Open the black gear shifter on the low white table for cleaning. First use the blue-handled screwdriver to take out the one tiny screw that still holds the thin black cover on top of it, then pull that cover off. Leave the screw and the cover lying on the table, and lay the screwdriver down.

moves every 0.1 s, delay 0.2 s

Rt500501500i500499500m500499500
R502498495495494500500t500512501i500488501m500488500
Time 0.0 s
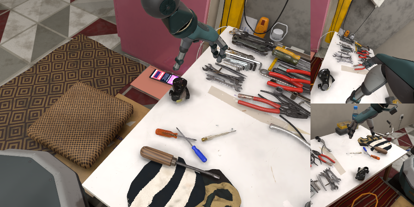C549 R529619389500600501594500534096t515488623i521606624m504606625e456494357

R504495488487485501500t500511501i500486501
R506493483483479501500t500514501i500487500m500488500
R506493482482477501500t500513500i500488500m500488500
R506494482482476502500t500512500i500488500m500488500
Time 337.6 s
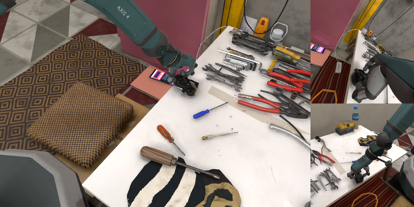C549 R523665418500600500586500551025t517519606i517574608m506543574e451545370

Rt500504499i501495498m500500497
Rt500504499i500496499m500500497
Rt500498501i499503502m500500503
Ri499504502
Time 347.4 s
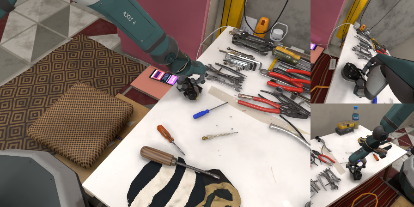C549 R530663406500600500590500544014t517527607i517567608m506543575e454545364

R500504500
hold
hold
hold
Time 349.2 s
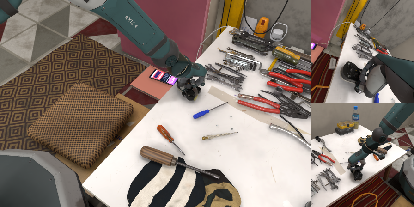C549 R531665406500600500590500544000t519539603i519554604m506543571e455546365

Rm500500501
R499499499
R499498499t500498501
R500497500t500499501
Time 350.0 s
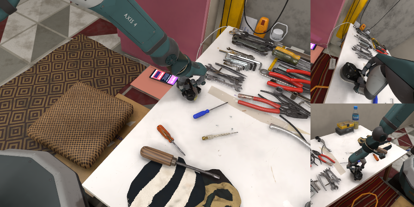C549 R530664406500600500590500544004t518533607i518560607m506543574e454545364

hold
Rt500494500i499506500
hold
Rt500496500
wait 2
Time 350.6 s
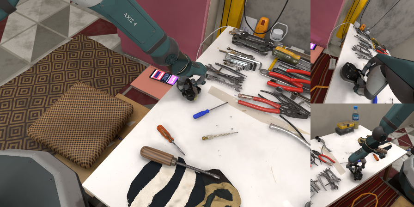C549 R530664406500600500590500544011t518528607i518565607m506543574e454545364

hold
R498501500501500499500
R496502499501500498500
R497503499
R499503500
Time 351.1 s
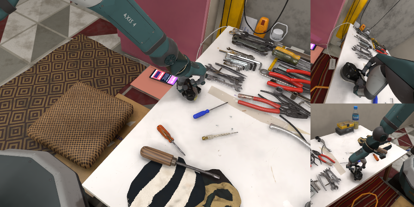C549 R530664406501600501590499544012t518528607i517566608m506543574e454545364

hold
R500502500
hold
hold
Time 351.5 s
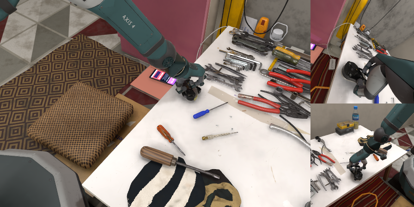C549 R530665406502600501590498544012t518528607i517566608m506543574e454545365

hold
Rt500501500i500499500
Rt500504499i500497499m500500499
Rt500507497i501494497m500500497
Rt500509497i501492497m500500497
Rm500500497
Rt501505499m500500497
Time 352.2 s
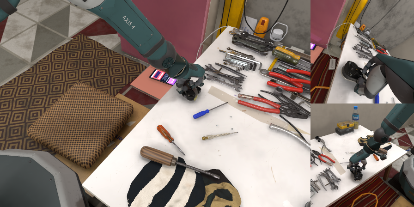C549 R529666406502600501590498544005t518532605i518562606m506543572e454545365

Rt500494502i499502503m500500504
Rt500497501i500499501m500500503
Rt499496502i499503502m500500503
Rm500501502
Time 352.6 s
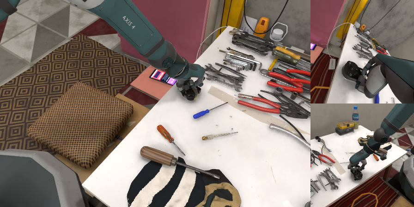C549 R530666406502600501590498544001t518535605i518559606m507543572e454545365

hold
Rt500499501i500501501
hold
Rt500493501i499506501
Rt500492501i499507500
Rt500492501i499508500
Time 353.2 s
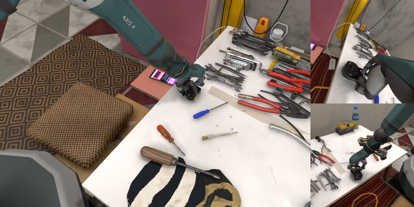C549 R530665406502600501590498544005t517533606i518561608m507544574e454545365

Ri499504500
Rt500499500i500499500
Rt500502499
Rt500503499
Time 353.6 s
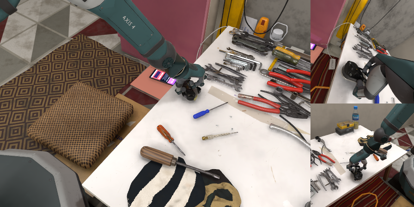C549 R530666406502600501590498544016t517525607i517568608m507544575e454545365

hold
hold
hold
R500501500
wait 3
Rt500503500i501495500
hold
hold
Rt500500499i500498499m500500499
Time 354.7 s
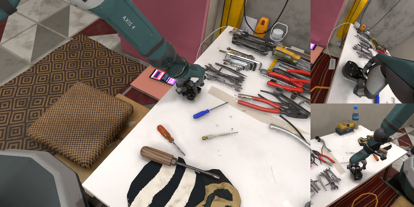C549 R530666406502600501590498544011t517528606i518565608m507544575e454546365

Rt500504498i501495497m500500497
Rt500507497i501492496
Rm500500497
Rt501507498i501493497m500500497
Rt501505499i501496499m500500497
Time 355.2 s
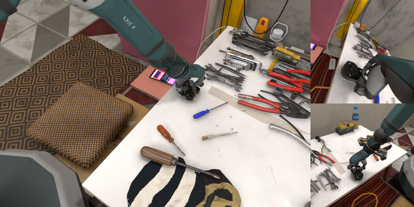C549 R530666406501600501590498544005t517532604i518559606m507544572e454546365

Rm500500497
Rt500496503i499506504m500500502
Rt499494504m499501504
Rm499500506
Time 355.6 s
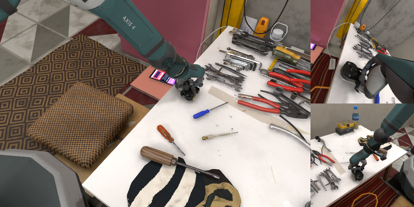C549 R530666406502600501590498544000t518538603i520555604m507544568e454546365

R499501500t499495503
Rm500500501
R500500500t500495502m500500501
hold
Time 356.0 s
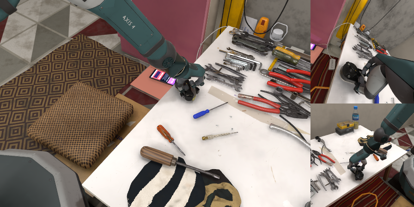C549 R530665406502600501590498544003t517534606i518561608m506544574e454545365

Rt500496502
hold
Rt500498501
Rt500495501i499503500
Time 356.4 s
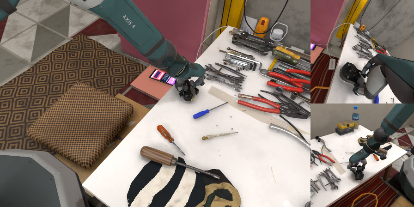C549 R530665406502600501590498544006t517531606i518561608m506544575e454545365

R500500500t500492501i499505500
R500499500t500492502
R498498499t500494501
R495497498
R496497498t500502499
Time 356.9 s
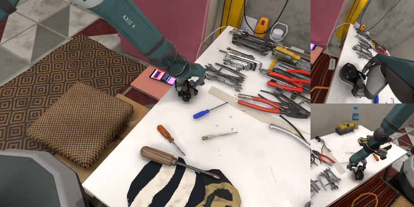C549 R530665406501600501590498544014t517526607i518565608m506544575e454545365

Rt500504499
hold
hold
R496502499505505500500
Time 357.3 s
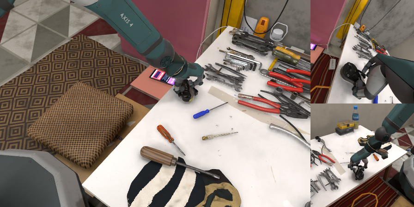C549 R528664405502600501590498544015t517525607i517566608m506544575e454544364

R493503498509510499500
R495504498507508499500
R498504499503503500500
R500504500
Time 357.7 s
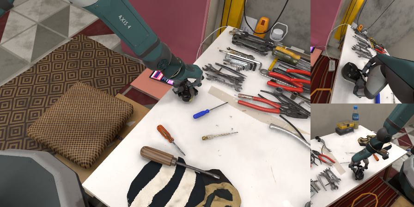C549 R527665405502600507592495538013t517527607i517566608m506544575e453543364

R500502500
hold
hold
R500502500
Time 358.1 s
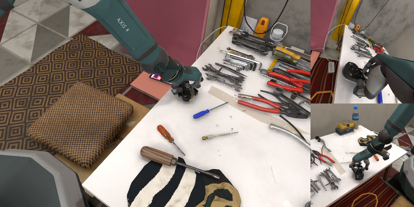C549 R527666405503599510593494535013t517527606i517566608m506544575e454544364

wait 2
Rt500503501i500496500
hold
Rt500503500i500499499
Rt500504500
Rt500500499i501497498m500500499
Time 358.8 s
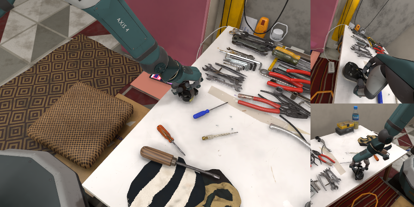C549 R527666405503599510593494535012t517528606i517566609m506544575e454544364

Rt500502499i501493498m500500498
Rt501505498i502491496m500500497
Rm500500497
Rm500500497
Rm500500497
Rm500500497
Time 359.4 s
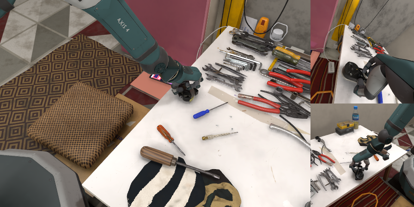C549 R527666405503599510594494535012t517528606i518566608m506544571e454544364

hold
Rm500500497
Rt500504499m500500503
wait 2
Rm500500503
hold
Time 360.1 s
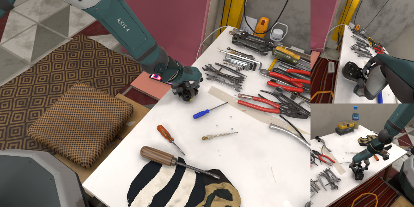C549 R527666405503599510594494535011t517528606i518566608m506544570e454544364

Rm500500502
Rm500499502
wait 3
Rt500503499m500499501
Rm500499502
hold
Rm500499502
Rm500499502
hold
Rm500499502
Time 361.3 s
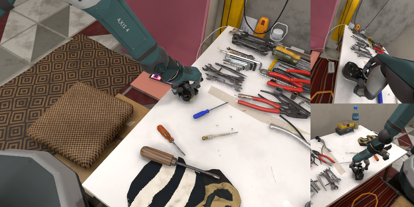C549 R527666405503599510594494535010t517528606i518566608m506541578e454544364

hold
hold
Rm500500502
Rm500501503
hold
Rm500500503
hold
hold
Rm500499502
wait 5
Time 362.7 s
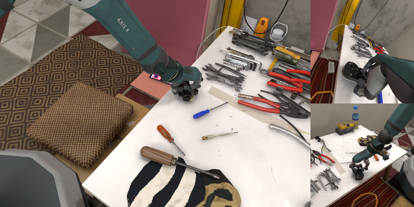C549 R527666405503599510594494535009t517528606i518566608m506539587e454544364

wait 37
Rm500500503
hold
hold
Rm500500502
Rm500500502
Rm500500502
Rm500500502
hold
hold
Rm500500502
hold
Rm500500502
Rm499500502
hold
Rt500502499m500500502
hold
hold
hold
Rm500500502
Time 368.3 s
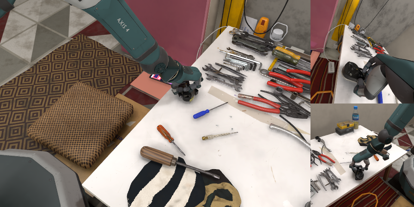C549 R527666405503599510594494535009t517528606i518566608m506538596e454544364

hold
Rm500500502
Rm500500502
Rm500500502
Rm500500502
hold
hold
hold
Rm500501502
hold
hold
Rm499500502
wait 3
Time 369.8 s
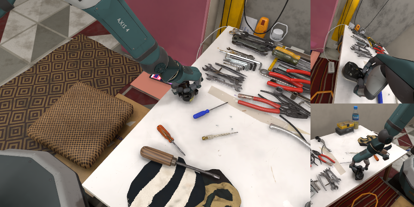C549 R527666405503599510594494535009t518528606i518566608m505539602e454544364

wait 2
Rm500504504
hold
Rm500504504
Rm500504504
hold
Rm500504504
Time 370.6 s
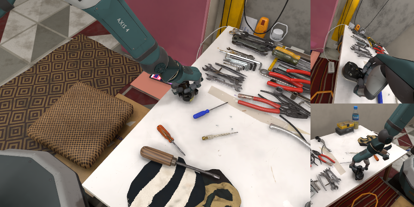C549 R527666405503599510593494535010t518528606i518566608m505540604e454544364

hold
Rm501504504
hold
hold
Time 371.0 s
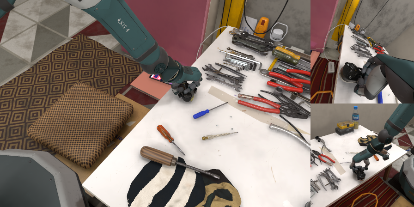C549 R527666405503599510593494535006t517530605i520562607m504539604e454544364

R499500500m501504504
R499497500
R500495500m501504504
R500494500m501504504
